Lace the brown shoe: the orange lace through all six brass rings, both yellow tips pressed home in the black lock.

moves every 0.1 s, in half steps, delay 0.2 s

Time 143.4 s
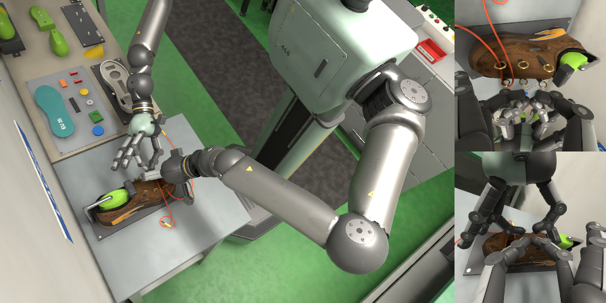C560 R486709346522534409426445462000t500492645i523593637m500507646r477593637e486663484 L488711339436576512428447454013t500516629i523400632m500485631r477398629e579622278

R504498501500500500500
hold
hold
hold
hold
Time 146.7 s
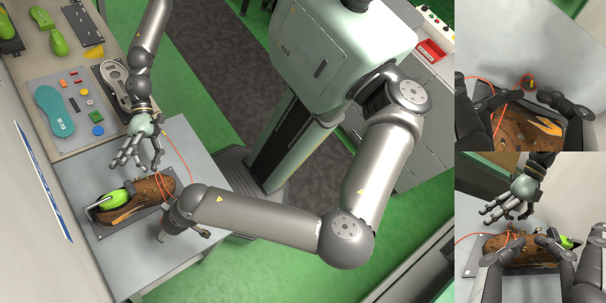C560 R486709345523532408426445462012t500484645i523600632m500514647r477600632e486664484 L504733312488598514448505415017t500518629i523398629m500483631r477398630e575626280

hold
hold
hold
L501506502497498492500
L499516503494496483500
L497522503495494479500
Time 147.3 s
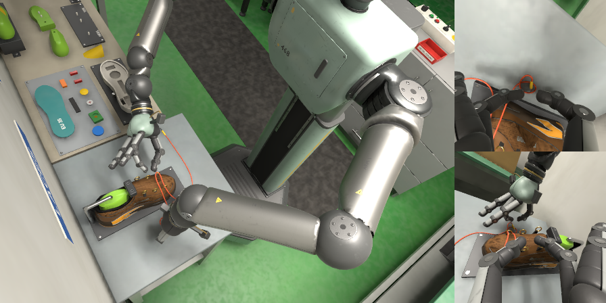C560 R486709345523532408426445462012t500484645i523600632m500514647r477600632e486664484 L504733312488598513448505415017t500518629i523398629m500483631r477398630e573626281

L496522501496494480500
L501518502496498487500
L504514501
L504510501
L502506499
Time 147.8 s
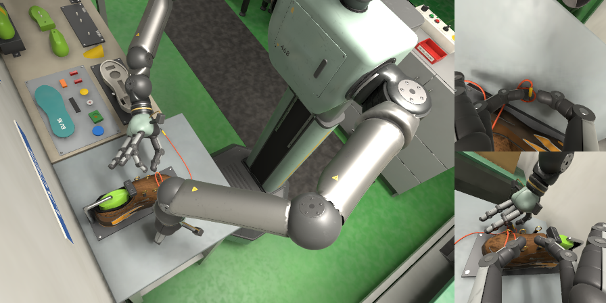C560 R486709345523532408425445462012t500484645i523600632m500514647r477600632e486664484 L504739313504600509452509413017t500518629i523398629m500483631r477398630e563629289

hold
R502498499
hold
hold
hold
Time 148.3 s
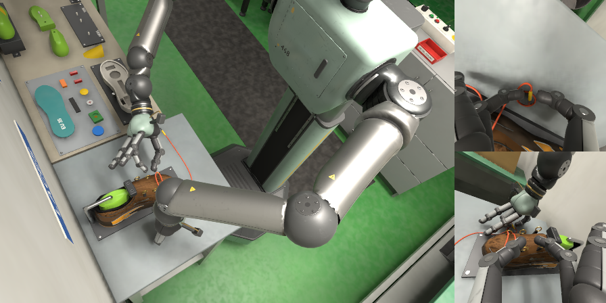C560 R486709345523532408425445462012t500484645i523600632m500514647r477600632e486664484 L504741312503600509452509413017t500518629i523398629m500483631r477398630e563629289

hold
hold
hold
hold
hold
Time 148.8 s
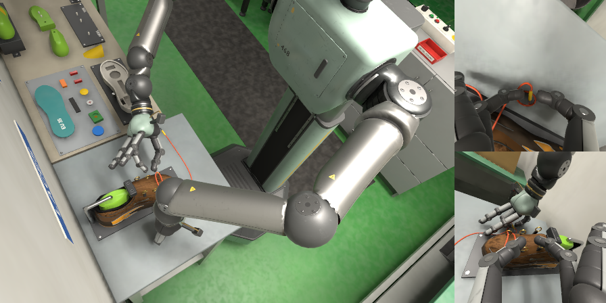C560 R486708345523532408426445462012t500484645i523600632m500514647r477600632e486664484 L504741312503600509452509413017t500518629i523398629m500483631r477398630e563629289

hold
hold
Lt500497500m500503500
Lt500494500m500505500
hold
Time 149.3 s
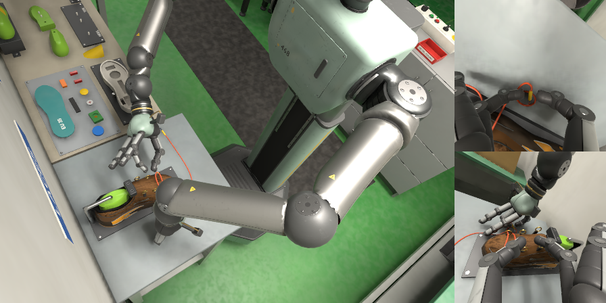C560 R486708345523532408426445462012t500484645i523600632m500514647r477600632e486664484 L504740312503600509452509413017t500518629i523398629m500484631r477398630e563629289

Lm500505500
Lt500497500m500505500
Lt500497500m500505500
Lt500497500m500505500
Lt500496500m500505500
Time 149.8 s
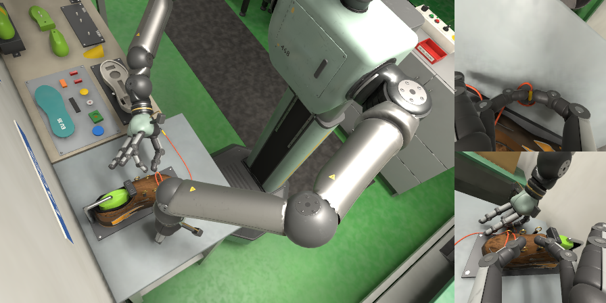C560 R486709345523532408426445462012t500484645i523600632m500514647r477600632e486664484 L504740312503600509452509413003t500512629i523398629m500491631r477398630e563629289

Lt500496500
Lt500500499m500501499
Lt500499498i500502502m500505497r500501501
Lt500498498i500506505m500506496r500505504
Lt500497498r500506505
